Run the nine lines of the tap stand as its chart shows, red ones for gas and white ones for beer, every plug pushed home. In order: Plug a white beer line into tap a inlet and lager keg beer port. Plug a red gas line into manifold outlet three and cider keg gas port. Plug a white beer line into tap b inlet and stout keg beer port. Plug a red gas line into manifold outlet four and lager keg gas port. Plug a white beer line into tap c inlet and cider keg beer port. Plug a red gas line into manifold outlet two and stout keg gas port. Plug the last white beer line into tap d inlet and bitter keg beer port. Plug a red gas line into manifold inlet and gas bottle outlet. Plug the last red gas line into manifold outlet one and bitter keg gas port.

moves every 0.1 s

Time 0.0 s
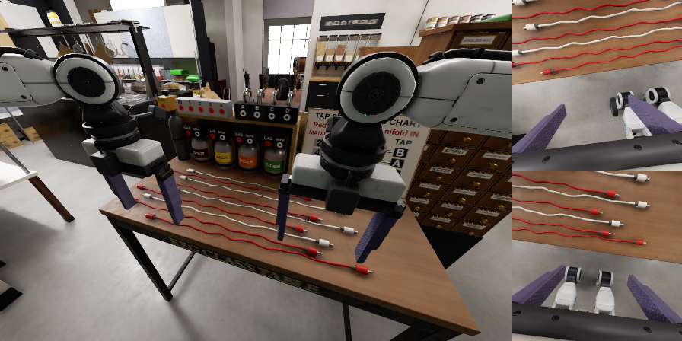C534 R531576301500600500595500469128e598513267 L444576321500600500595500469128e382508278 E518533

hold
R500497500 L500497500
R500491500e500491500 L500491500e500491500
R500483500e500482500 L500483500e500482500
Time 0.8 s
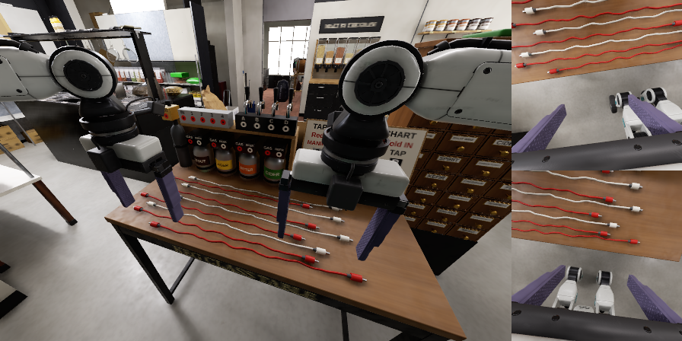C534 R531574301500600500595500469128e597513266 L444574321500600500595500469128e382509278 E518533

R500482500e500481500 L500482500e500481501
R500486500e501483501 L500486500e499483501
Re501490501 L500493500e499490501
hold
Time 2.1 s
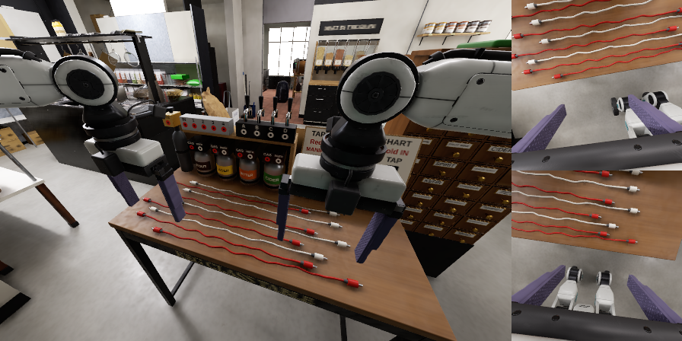C534 R531576301500600500595500469128e598513267 L444576325502600505594500466128e381508278 E518533

L500501521509507499500e498499496
L500499525512509499500e498499494
L499498529514511499500e497500493
L499495533516513500500e496500492
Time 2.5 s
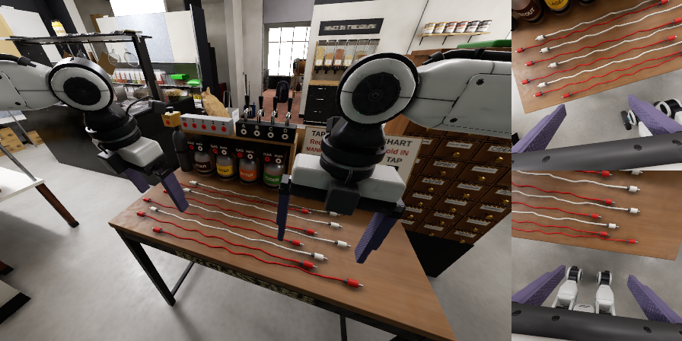C534 R531576301500600500595500469128e598513267 L444576335505598521589505454128e380508275 E518533

L499493535518514500500e496501491
L498490537519516501500e495501490
L498486539521518503500e495501490
L499483539524520505500e495502489
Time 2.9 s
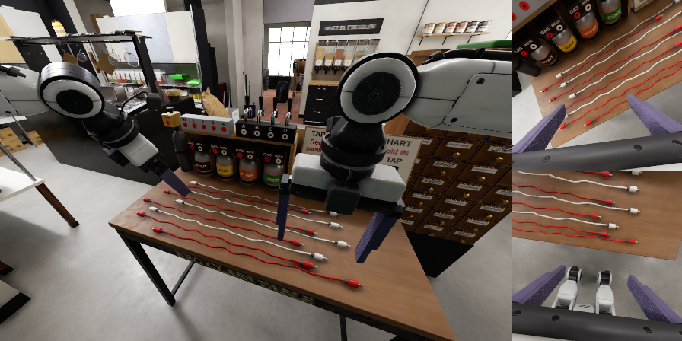C534 R531576301500600500595500469128e598513267 L443572351512588546575522437128e378508271 E518533

L500479537525522508500e493503487
L501474535527523510500e494503487
L503470533529525512500e493505486
L506466529531526514500e492507486
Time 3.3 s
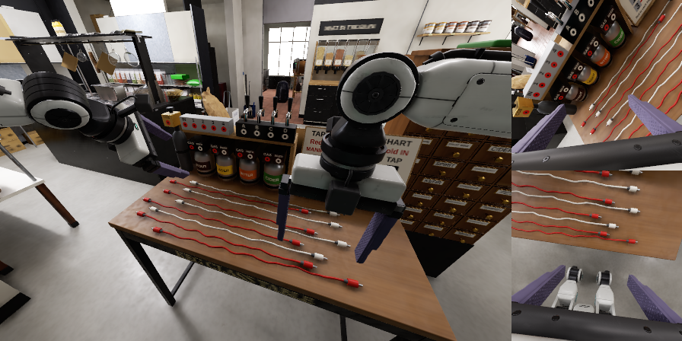C534 R531576301500600500595500469128e598513267 L443561367522567571544558432128e376509266 E518533

L509464522532526515500e492509487
L513464514532525517500
L517465506531524517500
L521468499530523517500
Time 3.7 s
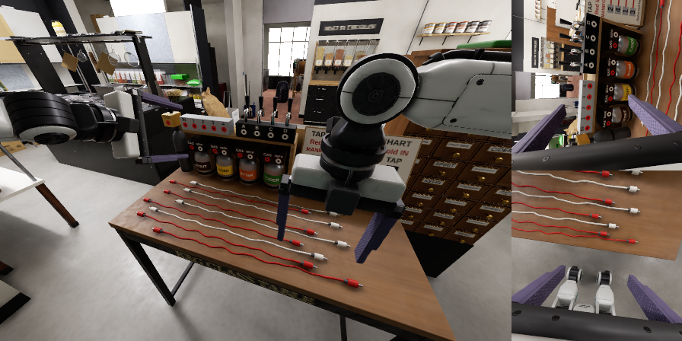C534 R531576301500600500595500469128e598513267 L449546374540536584503591459128e372514261 E518533

L524472492530522516500
L528476486529522516500
L531481480528522516500
L533487475527522516500
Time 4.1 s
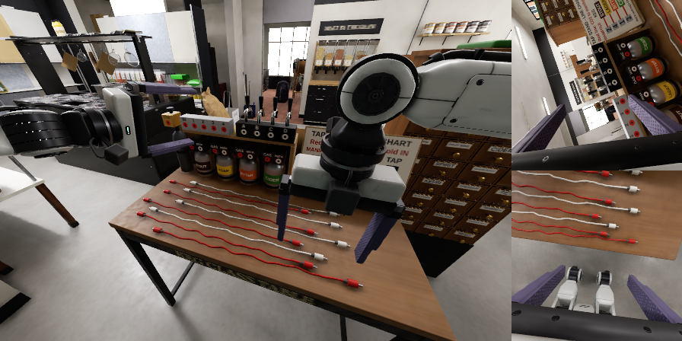C534 R531576301500600500595500469128e598513267 L461535368562513578473596506128e369522259 E518533

L534493469526522517500
L535501465526522518500e497515503
L535508461525523518500e497520506
L533516459525524519500e498520508
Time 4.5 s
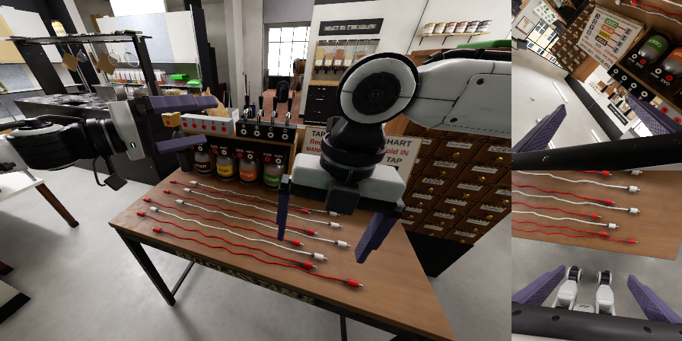C534 R531576301500600500595500469128e598513267 L476535352583505556460575553128e368529261 E518533

L529524457525523521500e499516507
L525532457525523522500e500515508
L521538459525523523500e501515511
L515543463524523524500e501514512
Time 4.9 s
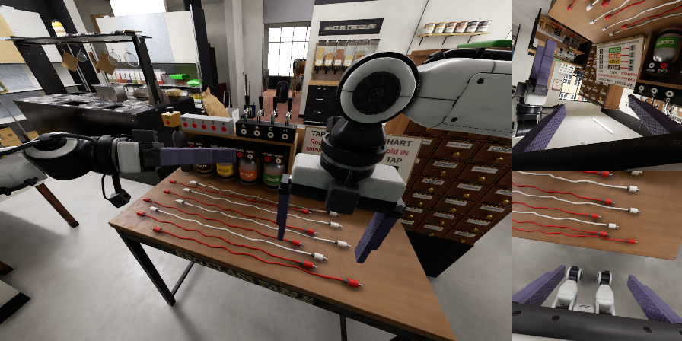C534 R531576301500600500595500469128e598513267 L487548334594518529467534588128e368536264 E518533

L509547467524522525500e502510512
L502551472523521525500e502510514
L496551479522520525500e504509513
L490550487522519526500e505508514
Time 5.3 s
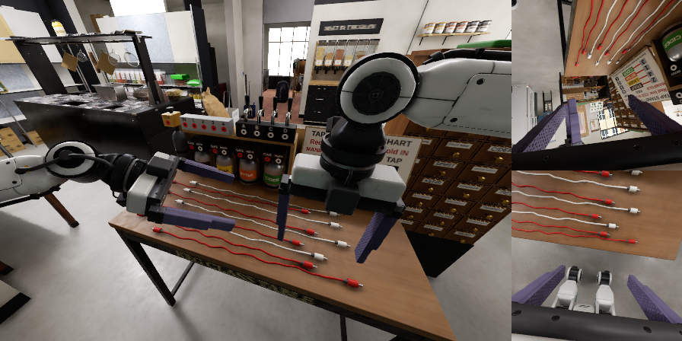C534 R531576301500600500595500469128e598513267 L489569322588546511493491599128e369541270 E518533

L485549494522518527500
L480546501522516527500
L476541508522515526500
L472535514521513526500e505504514
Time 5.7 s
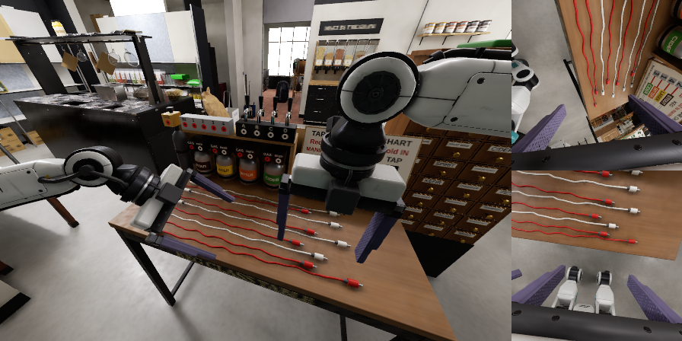C534 R531576301500600500595500469128e598513267 L481589322567573511527462589128e371544275 E518533

Re499499500 L470528519520512526500e506499513
L469521523519511525500e506498514
L465517529521510527500e507498514
Re499499500 L467510529519508525500e506497512
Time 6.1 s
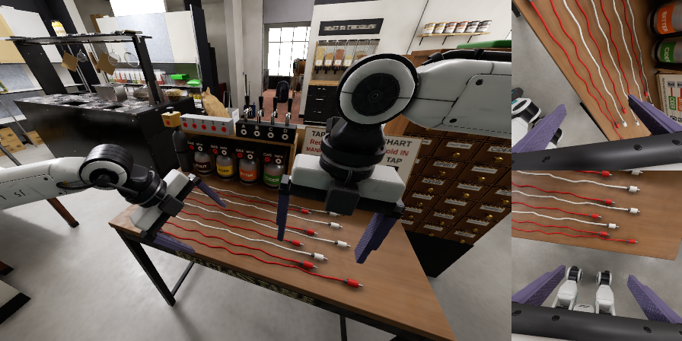C534 R531576301500600500595500469128e597513267 L467600331539588526556454569128e373544280 E518533

L469504527517507523500e506498511
L470498527517506522500e505498509
Re499499500 L471494526515505521500e505496509
L473491525514504519500e505496507
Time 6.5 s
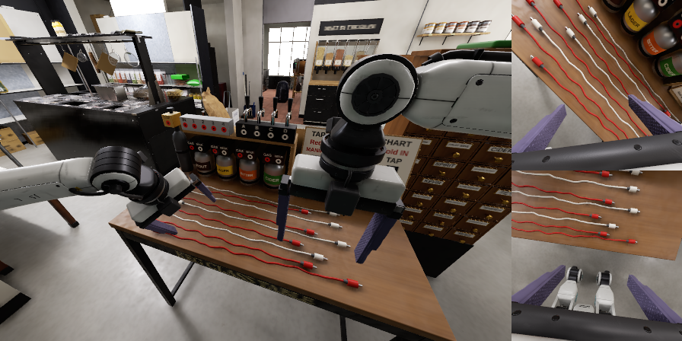C534 R531576301500600500595500469128e597513266 L454599343513588546577461552128e375542284 E518533

L476488523513502518500e504496507
L478486519512502516500e505495506
L481485517510501515500
L483486514509501513500
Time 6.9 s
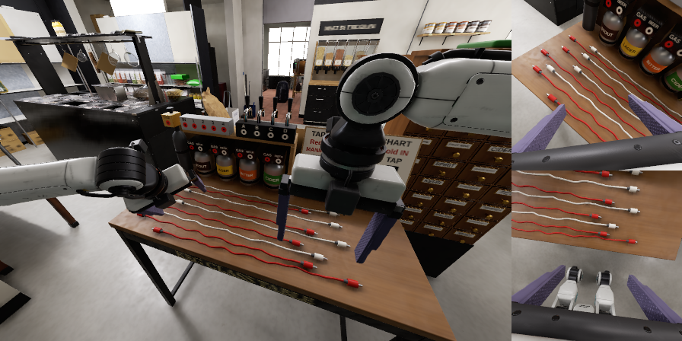C534 R531576301500600500595500469128e597513266 L444593352494579561586473543128e377540287 E518533

L486488512508501510500
L489489509506500508500
L491490507505500507500
L494492506504500505500
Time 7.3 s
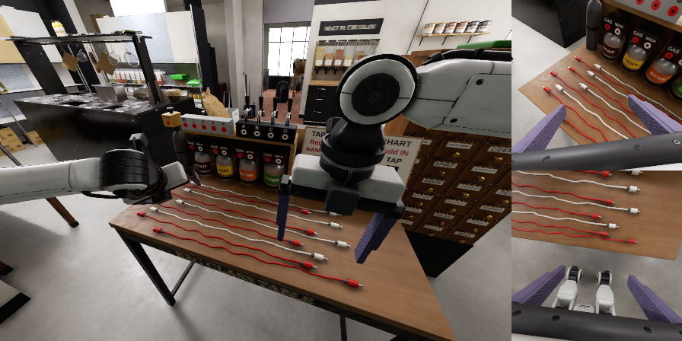C534 R531576301500600500595500469128e597513266 L439588356485571568590481540128e378540288 E518533

L496496503502500503500e502497501
Le500496500
hold
L500500500
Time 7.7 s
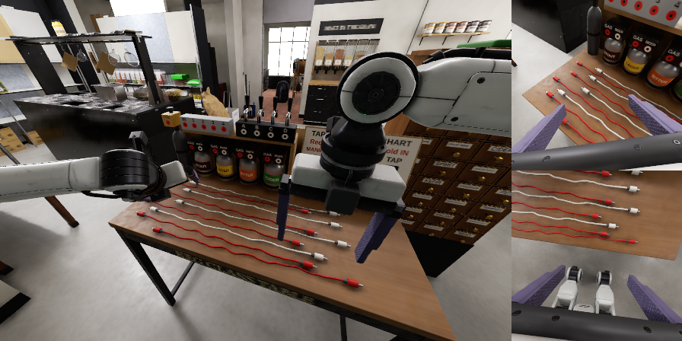C534 R531576301500600500595500469128e597513266 L438587357483570570590483539128e378539288 E518533

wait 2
R500500501
R500501503501499501500
R499502506503499502500
R499503510504498503500
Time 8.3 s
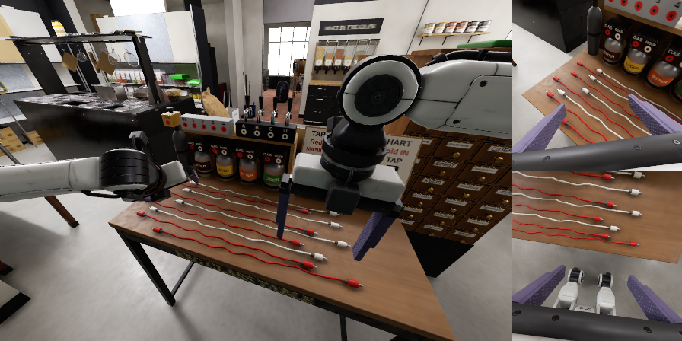C534 R530576303498600503595503470128e598513266 L438587357483570570590483539128e378539288 E518533

R499504515506497503500
R498504519508497504500e507511500
R498504522509496505500e510514499
R498504526511495506500e511514498
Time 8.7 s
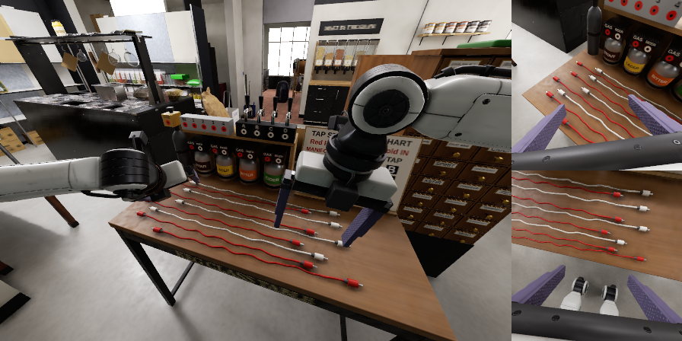C534 R530578311491599514596512476128e601517266 L438587357483570570590483539128e378539288 E518533

R498503530514494506500e513515496
R499502533516493506500e514516495
R500500535517492506500e515518494
R502497537519492506500e515520493
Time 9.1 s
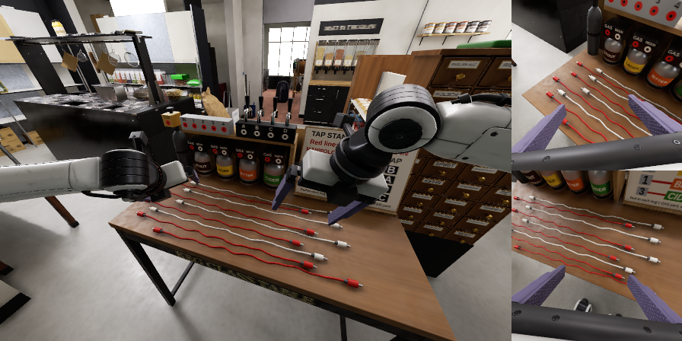C534 R529579326479591536596525492128e607525264 L438587357483570570590482539128e378539288 E518533

R504495538521491505500e516522491
R506491538523491503500e517523489
R508487537525490501500e517522487
R510485535527490500500e517523485
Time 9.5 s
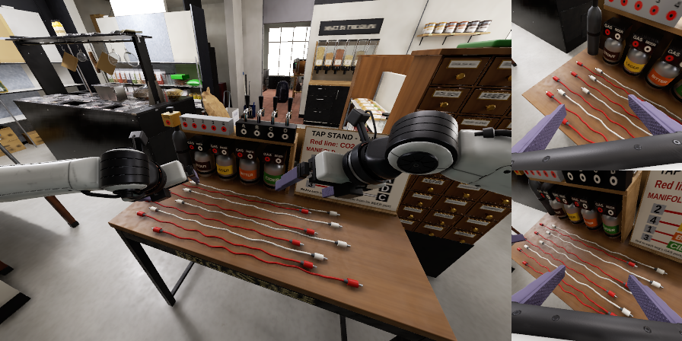C534 R532574342469573561595527516128e614534260 L438587357483570570590482539128e378539288 E518533

R513481532529490498500e517525483
R514478526530489495500e517525481
R515476520531489492500e516525478 Le500500500
R516474514533489489500e517525475
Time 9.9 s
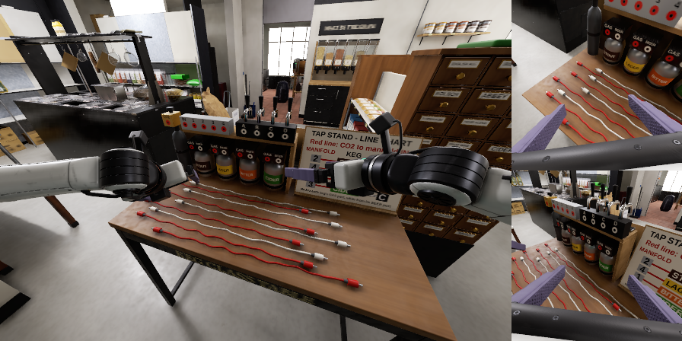C534 R539565353462543582592505540128e621544252 L438587357483570570590482539128e378539288 E518533

R515472507534488485500e515522474
R513467500535488480500e513519474
R509461494537489476500e511513476
R504460487539489471500e510507478
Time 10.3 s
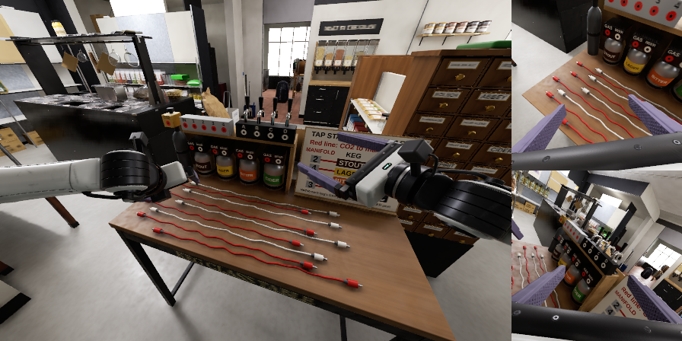C534 R543550352454510589576452544128e626552241 L438587357483570570590482539128e378539288 E518533

R499461481540489466500
R495465475541489463500
R491473469540489461500
R488486465539489459500
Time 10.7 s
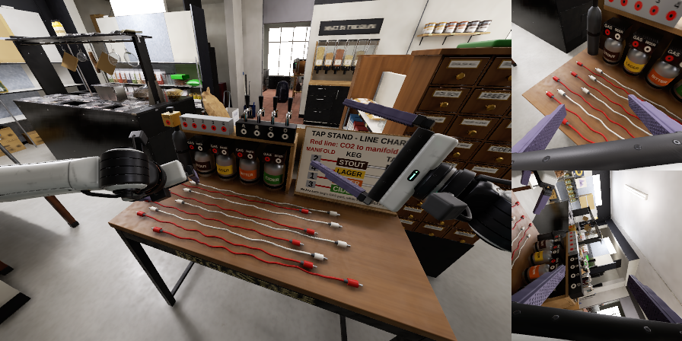C534 R541536340439489578526404507128e630552232 L438587357483570570590482539128e378539288 E518533

R487499463538489457500
R488512464537490455500
R492523465535489454500e505498480
R496534467532489453500e504500480
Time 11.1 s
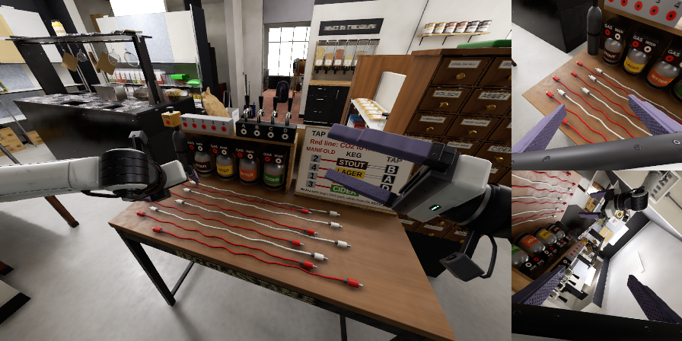C534 R536543324422499563464419454128e633551223 L438587357483570570590482539128e378539288 E518533

R504545470530489453500e503499480
R512551474527488453500e504497479
R521556478524488452500e502497482
R531557482521488452500e502495482
